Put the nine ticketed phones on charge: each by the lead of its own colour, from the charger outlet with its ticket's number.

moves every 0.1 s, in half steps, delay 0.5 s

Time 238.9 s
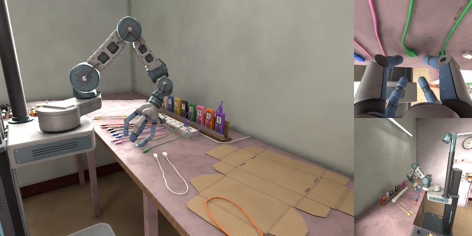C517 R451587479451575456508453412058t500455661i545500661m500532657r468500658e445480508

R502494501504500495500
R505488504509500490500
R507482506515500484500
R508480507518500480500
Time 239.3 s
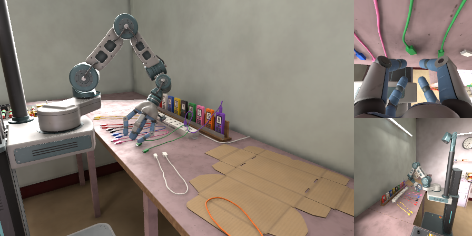C517 R451586479452577457507455411045t500468658i532500658m500532657r468500658e443478507

R507482506515500484500
R505488504509500490500
R503494503
hold
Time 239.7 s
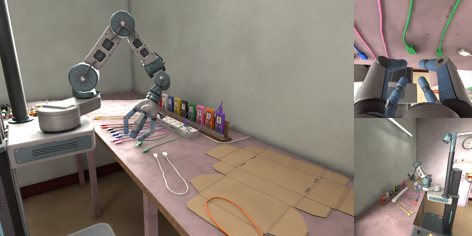C517 R452585480456581461505458409044t500468658i532500657m500532657r468500658e440476506

R500500500500500500500
hold
Rt500506500i495500500m500495500r505500500
R501502502498496501500
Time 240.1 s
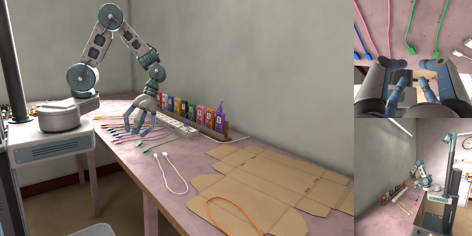C517 R453582481465588469501467406044t500468658i532500657m500532657r468500658e431470502

R503506503494492505500m500495500r505500500
R505510506491486510500t500504498i494500498m500494498r506500498
R504512507487480515500t500501500i498500500m500499500r501500500
R505514510483476516500
R505516512481474515500i501500501m500501501
R505516512481474513500
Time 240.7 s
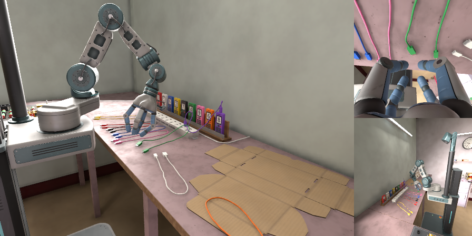C517 R453582482465588467503466406036t500473658i528500657m500528657r472500658e431470502

R505516510479476513500
R503514509480478511500
R503512509483480509500
R502510507488484507500
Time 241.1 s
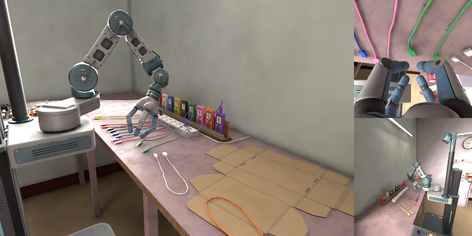C517 R454584483462580453520457412032t500474658i525500657m500526657r474500657e437475509

R501506504493490504500
hold
R500500500
hold
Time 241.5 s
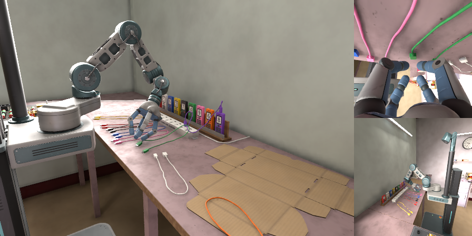C517 R455587485465568436539448424032t500474658i526500657m500526658r474500657e443483520

hold
R500506500
R500510500
R500516500
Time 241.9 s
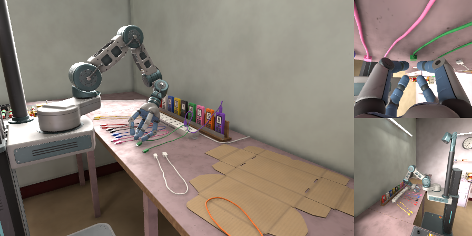C517 R455588485468564431545446429032t500474658i526500657m500526658r474500657e444487525

R500518500
R500520500
R500518500
R500512500
R501510498t500498500
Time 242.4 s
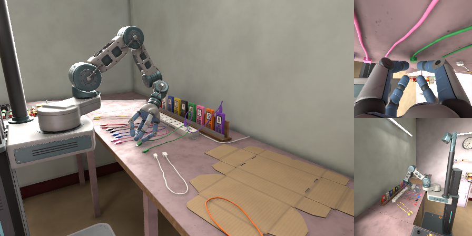C517 R456590485468564431545446429032t500474658i526500657m500526658r474500657e444488525

hold
R502508499t500496501i504500502
Rt500495502
Rt500494502i505500502
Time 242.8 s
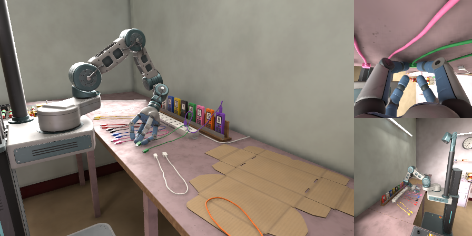C517 R455593485467564431545446429031t500476657i524500657m500526658r474500657e446490526

Rt500495502m500495500r505500500
Rt500496502i504500502
Rm500495500r505500500
Rm500495500r505500500
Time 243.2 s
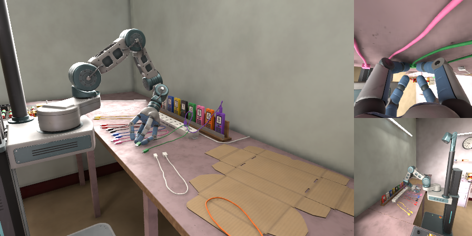C517 R455593485467564431545446429030t500477656i523500656m500526658r474500657e446491526

Rt500499500i499500500m500496498r504500498
Rt500500501
Rt500501500i497500500m500497498r503500498
hold
Rr501500500
hold
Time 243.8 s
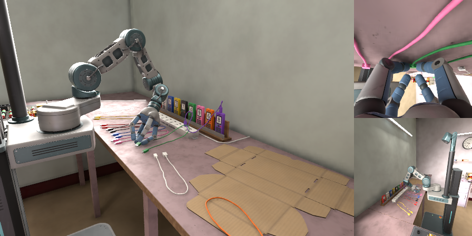C517 R455593485467564431545446429024t500477656i523500656m500521658r479500658e446491526

hold
R501500498
R501494498
R504486493
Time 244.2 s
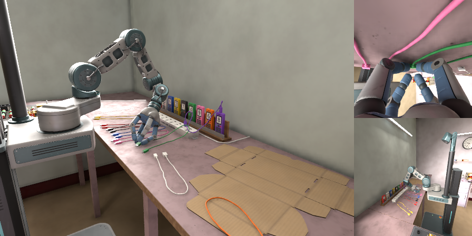C517 R455593485467564431545446429020t500478656i522500656m500517656r483500656e446491526

R507480485500502500500
R515484471500506500500t500502500
R523492457500510500500
R530498449498512499500
R531500447498510499500
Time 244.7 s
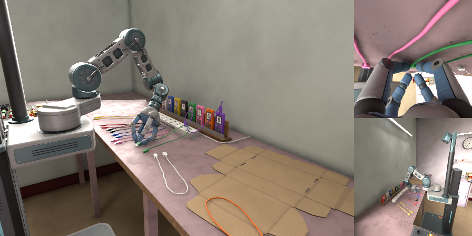C517 R456593485468565431545446429020t500477657i522500657m500517656r483500656e446490526

R527502454500510500500
R522506461500508500500
R514512475
R505516491
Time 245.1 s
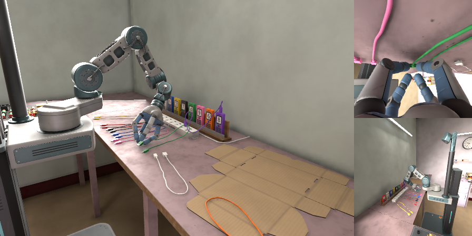C517 R459590478464565433541446426020t500477657i522500657m500517656r483500656e449488521

R502514501500500500500
R502512501
hold
hold
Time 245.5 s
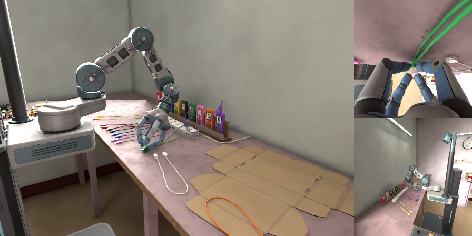C517 R464591469460564435536446424020t500477657i522500657m500517656r483500656e457490514

hold
Rt500508496i487500494m500489495r511500495
R500502500t500518490i472500483m500474484r526500484
R498492499502500499500t500528482i459500469m500463470r538500470
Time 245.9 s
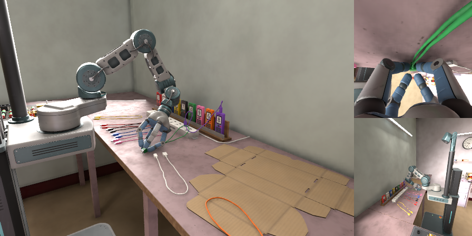C517 R465593468459564435536446424019t500478657i522500657m500517656r483500656e459492513

R498478499506500495500m500469474r531500474
R498462506513502491500t500521488i467500478m500477483r524500482
R498454514521502487500t500515492i475500485m500484489r516500489
R500456534525506485500t500513494i478500488m500487492r513500492
R501464552529508481500t500516492i473500484m500483489r517500488
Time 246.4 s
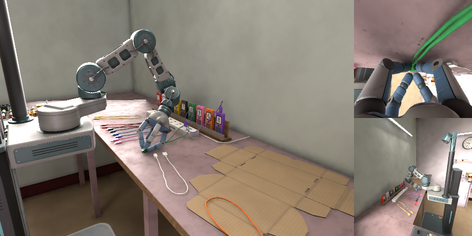C517 R465593469460564435536446424011t500479656i520500656m500510653r490500653e459492513

R501470565529510480500t500520489i469500480m500478484r522500484
R500474571532512478500t500523487i465500476m500474480r526500480
R501476573532512478500t500526484i461500471m500471476r529500476
R500476575532512478500t500528482i458500467m500468472r532500472
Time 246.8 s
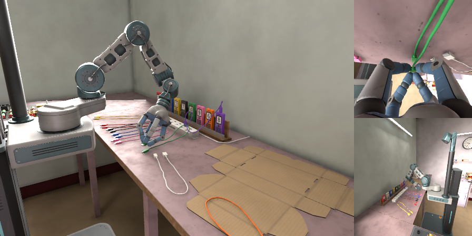C517 R465587470463572442532451419009t500480655i520500656m500509652r491500652e452482509

R500476575530512476500
R500478575530512476500
R500482575531512474500
R502486576531512474500
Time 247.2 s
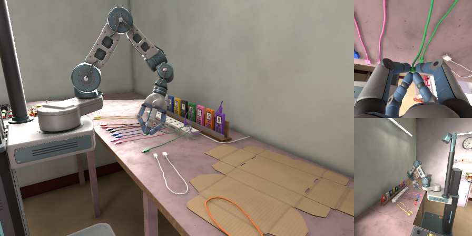C517 R465580484472588461520466408009t500480655i519500656m500508652r491500652e436471505

R502492576529510473500
R502500578529510473500
R500508577529512473500
R502512578527512473500
